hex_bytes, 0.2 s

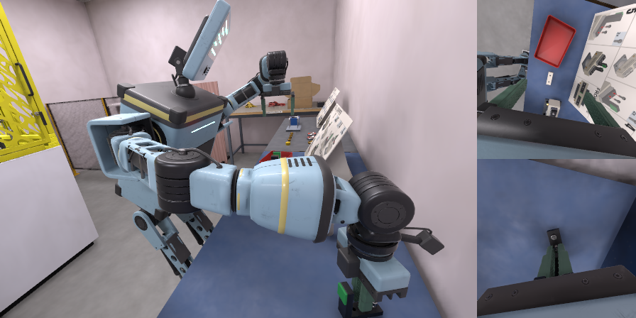R 185 398 274, 0 100 0, 10 0 -100, 8. L 157 159 942, 0 100 -1, 95 0 -32, 110. Base. Camera 430, -4 35 94, 99 10 0

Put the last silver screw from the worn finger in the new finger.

7FF803813800800800FEF800800800800800800000800800800
